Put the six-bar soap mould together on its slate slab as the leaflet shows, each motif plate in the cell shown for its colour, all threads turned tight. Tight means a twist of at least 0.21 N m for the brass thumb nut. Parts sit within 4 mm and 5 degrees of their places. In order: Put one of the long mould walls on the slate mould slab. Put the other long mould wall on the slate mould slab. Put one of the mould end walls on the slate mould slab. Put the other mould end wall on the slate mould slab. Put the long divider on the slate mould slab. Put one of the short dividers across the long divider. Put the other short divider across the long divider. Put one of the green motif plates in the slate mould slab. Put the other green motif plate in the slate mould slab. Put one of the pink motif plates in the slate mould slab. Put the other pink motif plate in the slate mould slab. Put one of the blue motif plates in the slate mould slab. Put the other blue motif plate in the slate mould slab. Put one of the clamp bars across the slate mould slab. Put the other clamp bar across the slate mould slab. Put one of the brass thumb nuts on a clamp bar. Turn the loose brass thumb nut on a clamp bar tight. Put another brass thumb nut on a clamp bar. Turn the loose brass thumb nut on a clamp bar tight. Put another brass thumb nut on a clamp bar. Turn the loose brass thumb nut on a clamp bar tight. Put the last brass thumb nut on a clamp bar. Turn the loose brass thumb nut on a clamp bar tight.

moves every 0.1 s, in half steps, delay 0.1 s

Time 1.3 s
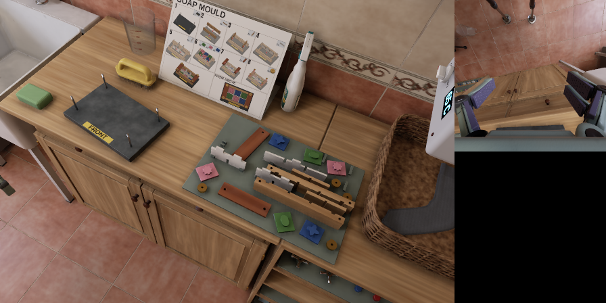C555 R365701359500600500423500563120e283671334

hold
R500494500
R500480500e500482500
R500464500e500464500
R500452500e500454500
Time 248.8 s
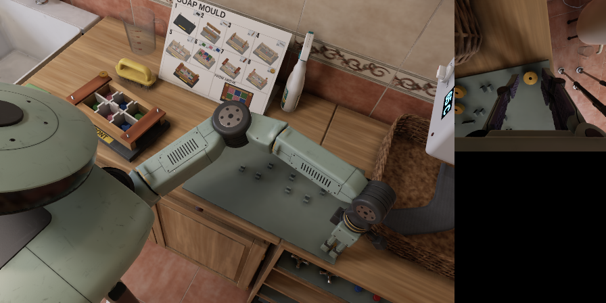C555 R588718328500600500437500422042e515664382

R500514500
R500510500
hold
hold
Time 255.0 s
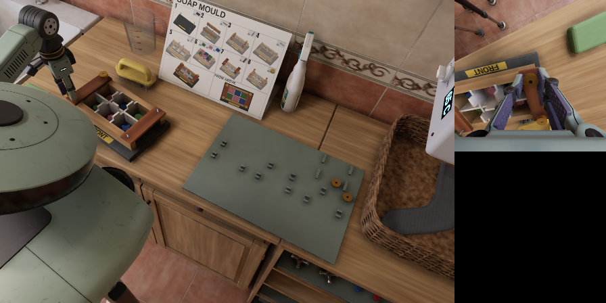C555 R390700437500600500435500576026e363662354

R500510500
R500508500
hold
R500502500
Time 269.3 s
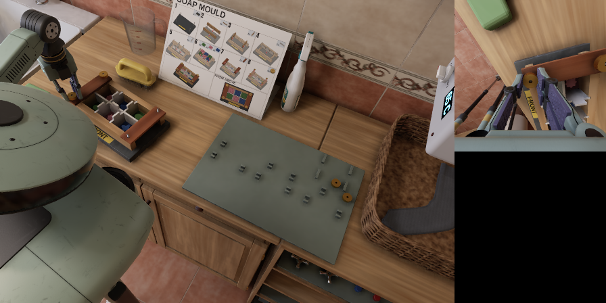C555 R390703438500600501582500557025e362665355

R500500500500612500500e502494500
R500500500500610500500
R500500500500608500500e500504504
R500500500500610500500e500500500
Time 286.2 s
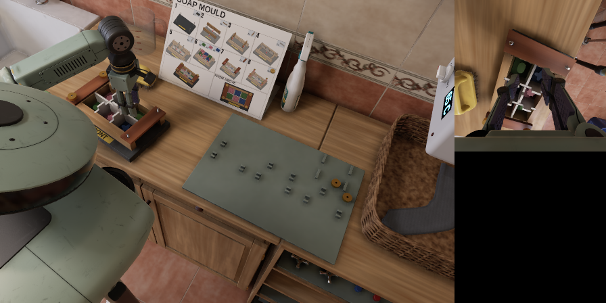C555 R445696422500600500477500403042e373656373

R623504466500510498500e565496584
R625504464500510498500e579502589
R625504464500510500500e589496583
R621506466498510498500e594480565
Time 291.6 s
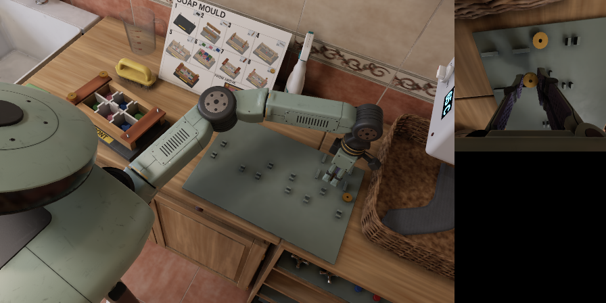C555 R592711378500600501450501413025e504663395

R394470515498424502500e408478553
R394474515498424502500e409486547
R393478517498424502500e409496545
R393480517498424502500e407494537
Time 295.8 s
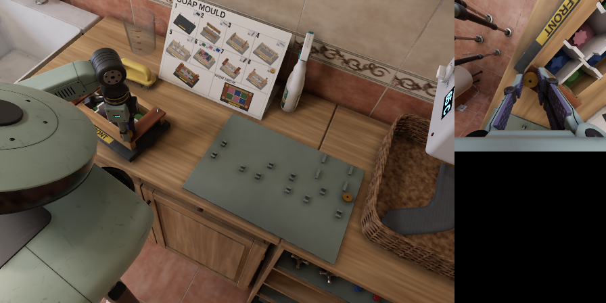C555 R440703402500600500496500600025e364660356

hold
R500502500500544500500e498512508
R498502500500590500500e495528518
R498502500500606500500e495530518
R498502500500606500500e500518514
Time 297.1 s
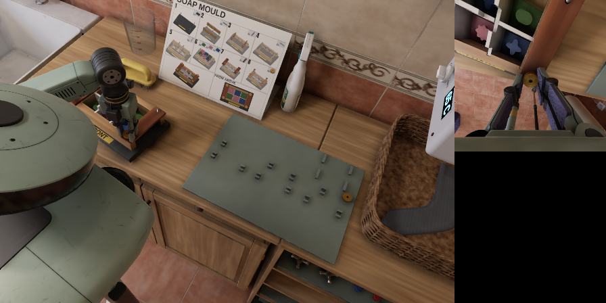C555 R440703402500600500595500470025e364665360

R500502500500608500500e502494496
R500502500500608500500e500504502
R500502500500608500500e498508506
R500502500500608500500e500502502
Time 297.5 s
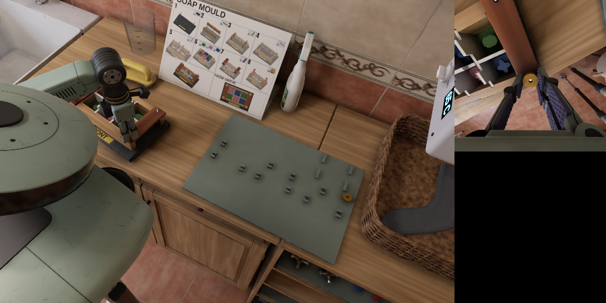C555 R440703402500600500544500410025e364664359

R500502500500606500500e500500500
R500502500500608500500e500494494
R500502500500610500500e500498498
R500502500500608500500e498504502
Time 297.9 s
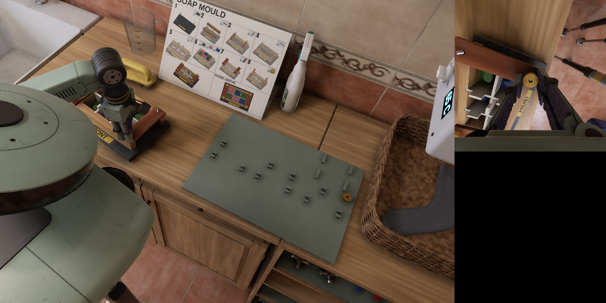C555 R440703402500600500466500406025e364664359

R500502500500608500500e498502500
R500502500500608500500e498500498
R500502500500608500500e498506502
R498502500500608500500e498504500
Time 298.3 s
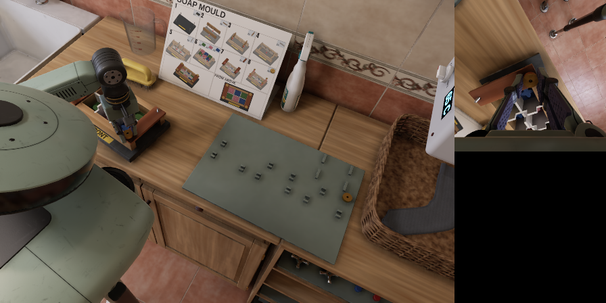C555 R440703402500600500409500459025e364664360

R498502500500604500500e500500498
R498502500500606500500e498506500
R498502500500608500500e498520512
R498502500500600500512
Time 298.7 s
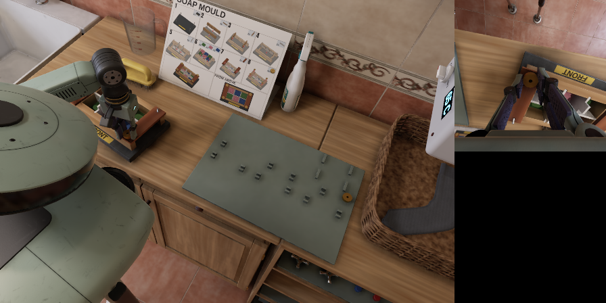C555 R440703402500600500407500537025e364665360

R500502500500560500500e497534524
R500502500500512500500
R500500500500456500500
R500500500500412500500e505444458
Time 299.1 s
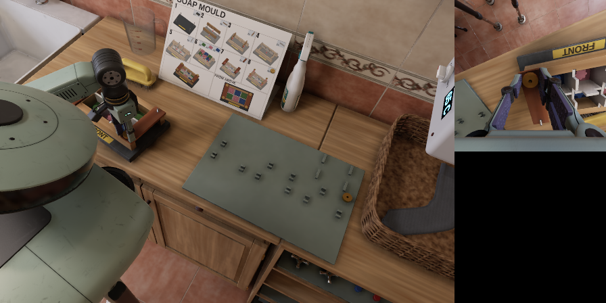C555 R440703402500600500432500574036e363670364

R500500500500392500500
R500500500500388500500e507456468
R500498502500390498500e502490492
R500500502500392498500e500502500
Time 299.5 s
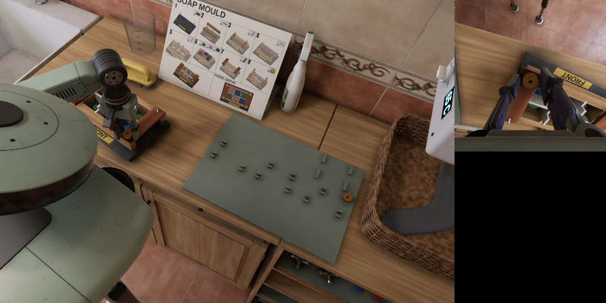C555 R440703402499600500400499510037e365659356

R500500502500392500500e500496496
R500500500500390500500e500500498
R500500500500390500500e500502502
R500500500500390500500e500502502
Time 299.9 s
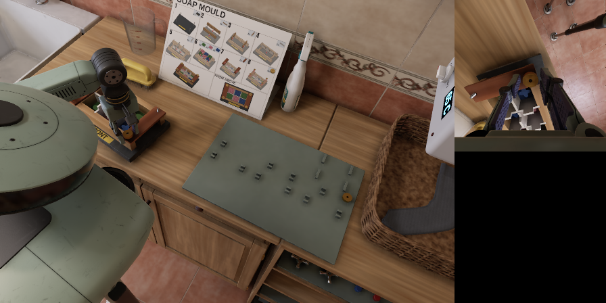C555 R440703402500600500425500434037e365659355

R500500500500392500500e500500500
R500500500500392500500e498506502
R500500502500390500500e500500500
R500500502500390500500e502494496
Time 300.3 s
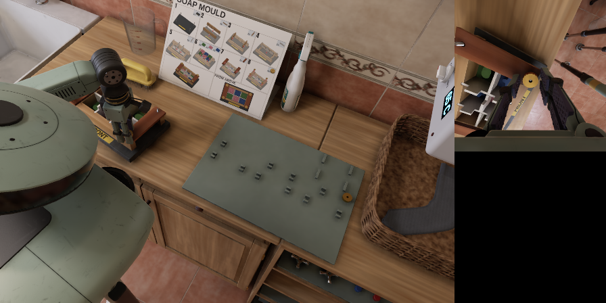C555 R440703402500600500497500400037e364659356

R498500500500390500500e500498496
R498500498500390500500e498508504
R498500498500392500500e500506504
R500500500500392500500e502494496
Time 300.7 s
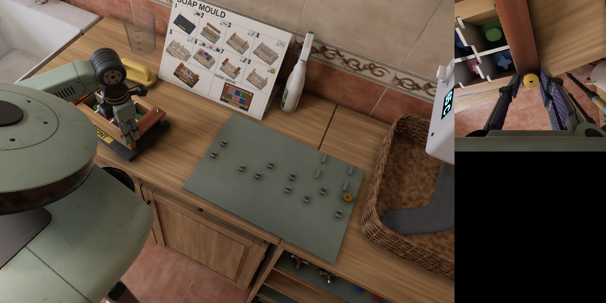C555 R440703402500600500572500431037e364659355

R500500500500390500500e502496498
R500500500500388500500e500502502
R500500500500392500500e500502502
R500500498500392500500e502498500
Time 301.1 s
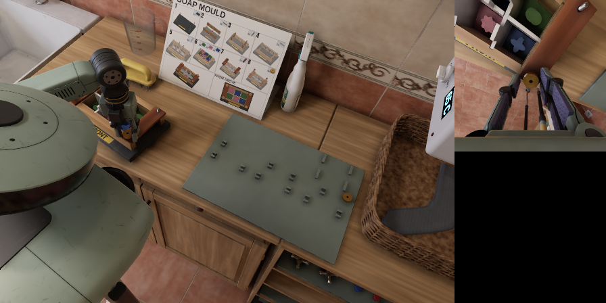C555 R440703402500600500600500505037e364659355

R500500498500392500500e500504502
R500500500500392500500e500500500
R500500500500392500500e500500502
R500500500500392500463e500498500
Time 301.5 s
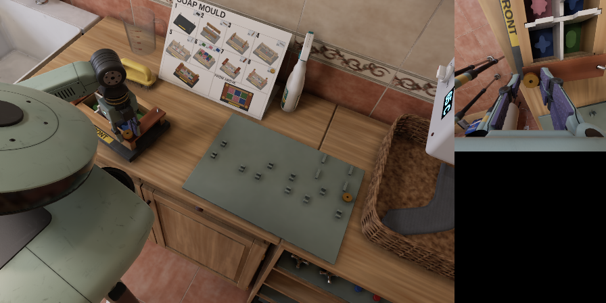C555 R440703402500600500564500577037e364659355

R502500500500390500500e502496498
R500500500500396500500e502496498
R500500500500434500500e500500500
R500500500
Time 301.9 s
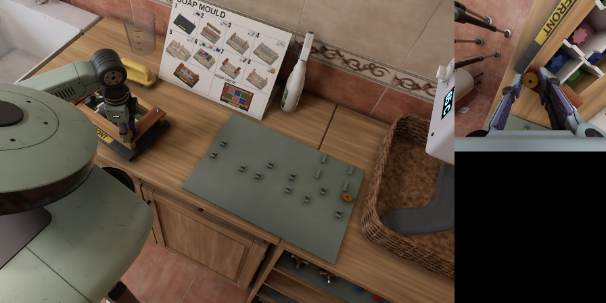C555 R440703402500600500490500600026e365658355

hold
hold
hold
hold
R500500500500546500500e498510508
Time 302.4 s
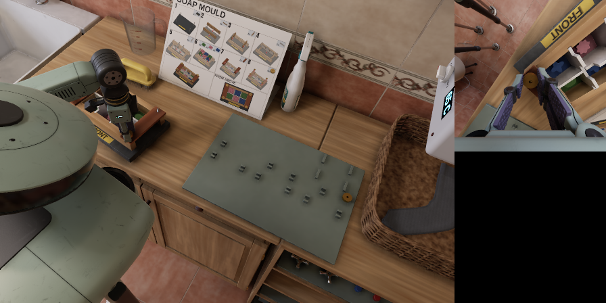C555 R440703402500600500480500598025e365658355

R500500500500592500500e495526520
R500500500500606500500e493540528
R500500500500606500500e497530522
R500500500498610500500e498510508
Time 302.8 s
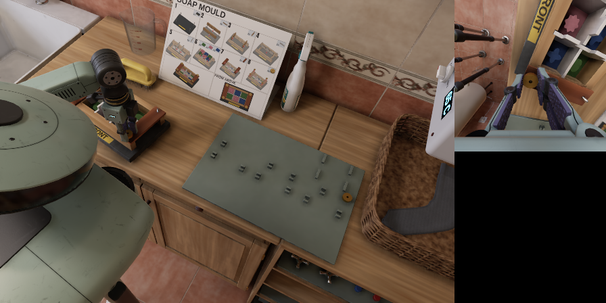C555 R440703402500600500532500595025e364663358

R500500500500612500500e502494496
R500500500500612500500e502494496
R500500500500612500500e502502504
R500500500500610500500e500502502
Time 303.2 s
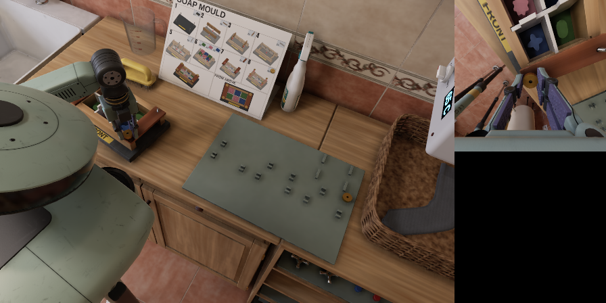C555 R440703402500600500591500541025e364664359

R500500500500608500500e502498500
R500500500500610500500e502498500
R500500500500610500500e500500500
R500500500500608500500e502494498
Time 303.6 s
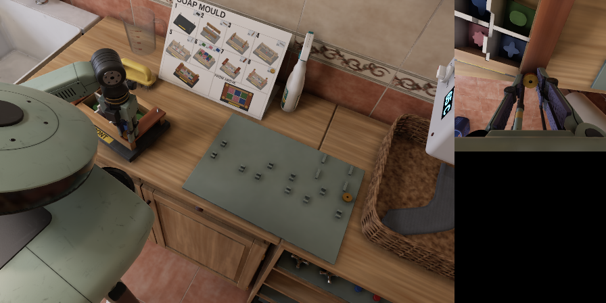C555 R440703402500600500595500469025e364665359

R500500500500610502500e500496500
R500500500500608502500e498504504
R498500500500610500500e500504502
R498500500500612500500e500500500
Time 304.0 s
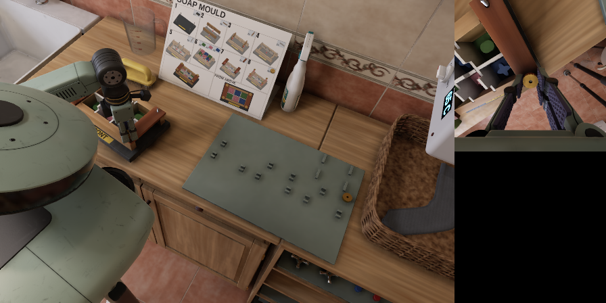C555 R440703402500600500534500406025e364665360

R498500500500612500500e502492496
R498500500500610502500e500498500
R498500500502610502500e500504504
R498500500500608500500e500500500
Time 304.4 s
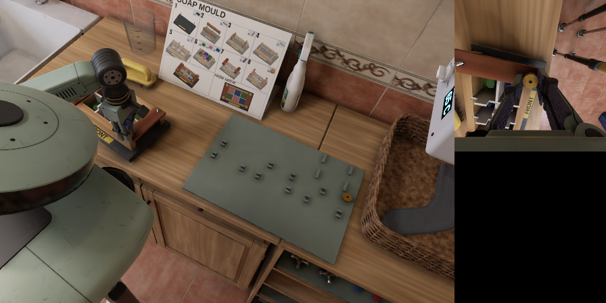C555 R440703402500600500453500412025e364664360

R498500500500610500500e502492494
R498500500502610500500e502494494
R498500500502608500500e500504502
R498500500500608500500e498508506
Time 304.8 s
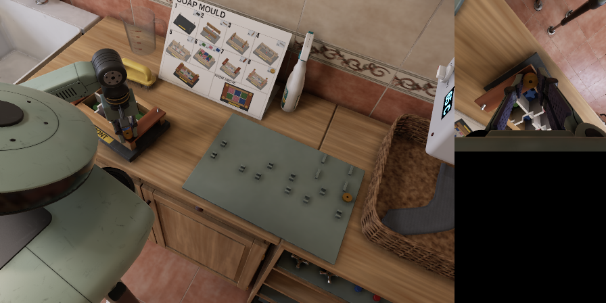C555 R440703402500600500403500474025e364664359

R498500500500608500500e500504502
R498500500500610500500e498522514
R498500500500604500512
R500500502500562500500
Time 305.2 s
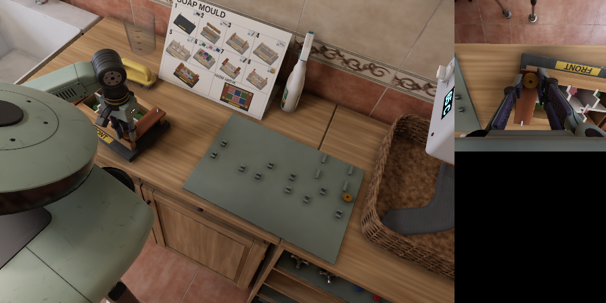C555 R440703402500600500415500553025e363667361

R500498502500514500500
R500498498500456500500e499468476
R500500498500412500500
R500500500500392500500e508428448
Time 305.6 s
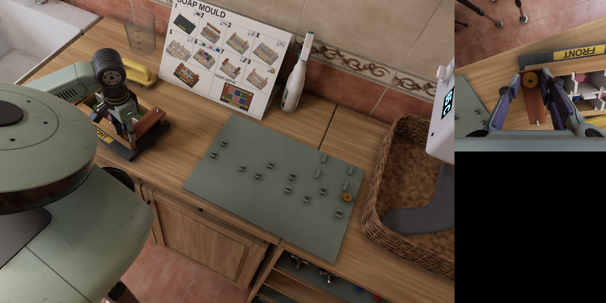C555 R440703402500600500423500564037e363669363

R502500502500392500500e509446462
R500500502502392500500e504486488
R500500502502390500500e498500496
R500500500500392498500e502496496
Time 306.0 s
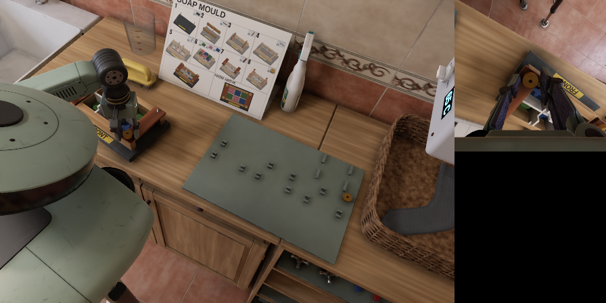C555 R440703402499600500401499487037e365659356

R500500500500390500500e500498498
R500500500500392500500e498506504
R500500502500392500500e498506504
R500500502500392500500e500496496
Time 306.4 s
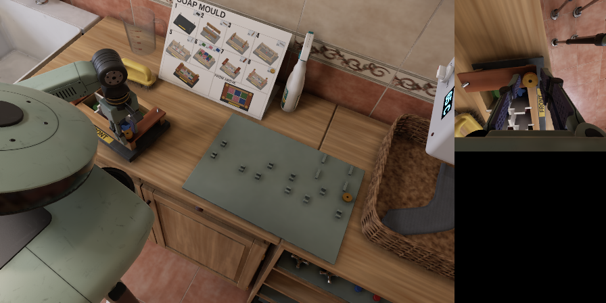C555 R440703402500600500433500425037e365659356

R500500500500392500500e500498498
R498500500500392500500e498502500
R498500500500392500500e498504500
R500500500500390500500e500500498
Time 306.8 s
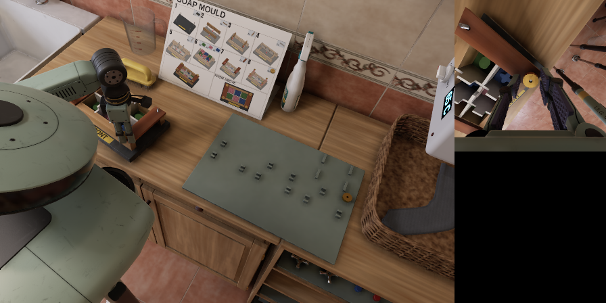C555 R440703402500600500519500402037e365659355

R500500500500390500500e498504500
R500500500500390500500e500500498
R500500500500392500500e500496496
R500500498500392500500e500498498
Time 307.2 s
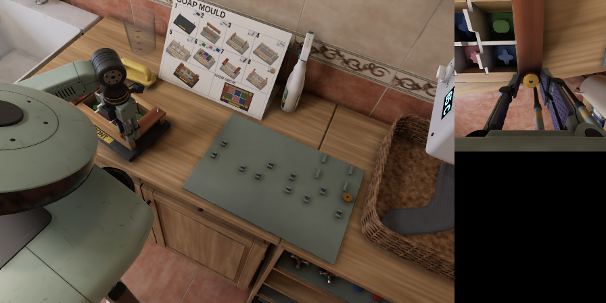C555 R440703402500600500585500448037e365659355

R498500498500392500500e500506504
R498500500500390500500e500504502
R500500500500388500500e500506506
R500500498500392500500e500502500
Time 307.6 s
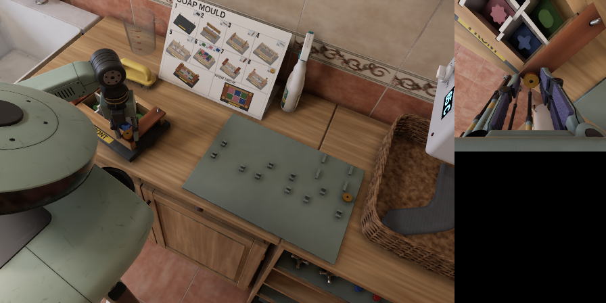C555 R440703402500600500596500527037e364659355

R500500500500390500500e502494496
R500500500500390500500e502496498
R502500500500392500463e500500502
R502500498500392500500e502496500
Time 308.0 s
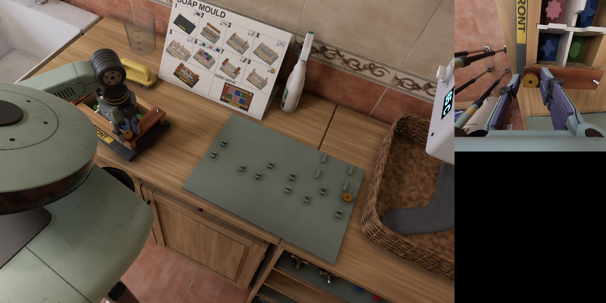C555 R440703402500600500546500589037e364659355

R500500498500398500500e504490494
R500500500500434500500
hold
hold
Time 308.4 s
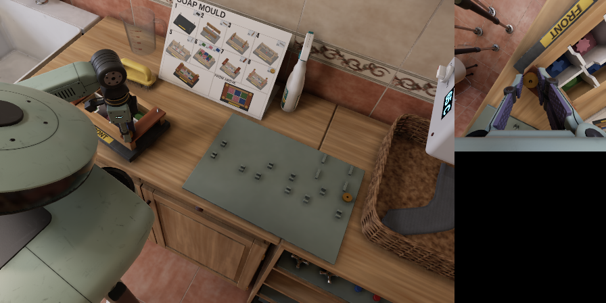C555 R440703402500600501482499598026e365657354

hold
R500500500500546500500
R498500500500592500500e493536526
R498500500500606500500
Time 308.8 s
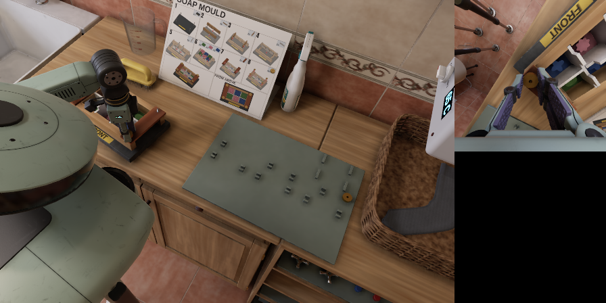C555 R440703402500600500492500600025e364659355

R500500500500608500500e497526520
R500500500498612500500e500500502
R500500500500610500500e502494496
R500500500500612500500e500504504
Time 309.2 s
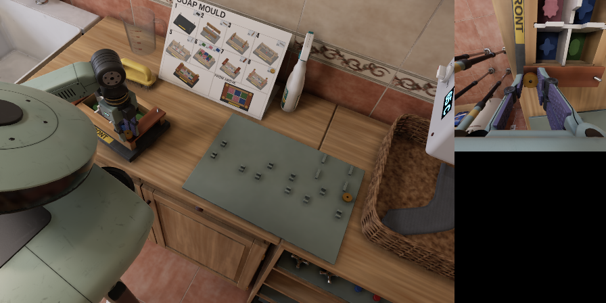C555 R440703402500600500566500575025e363664359

R500500500500608500500e500508508
R500500500500608500500e502502504
R500500500500610502500e502492498
R500500500500610502500e502492498
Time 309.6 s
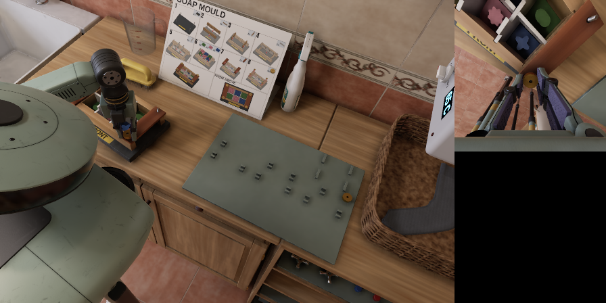C555 R440703402500600500600500502025e363665359

R500500500500608500500e502502504
R500500500500610500500e500506506
R500500500500610500500e502500504
R500500500500610500500e502492496
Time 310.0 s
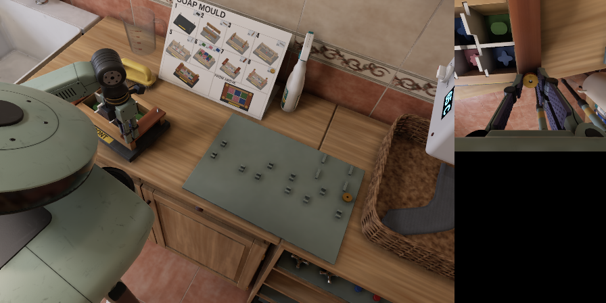C555 R440703402500600500570500428025e363665360

R500500500500610500500e502494496
R500500500500610500500e500504504
R500500500500610500500e500502502
R500500500500608500500e500496498
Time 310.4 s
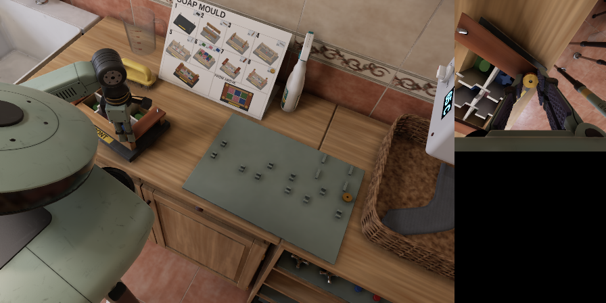C555 R440703402500600500493500400025e364665360

R500500500500608500500e500496498
R500500500500610500500e500500500
R500500500500608500500e498508504
R498500500500610500500e498502500
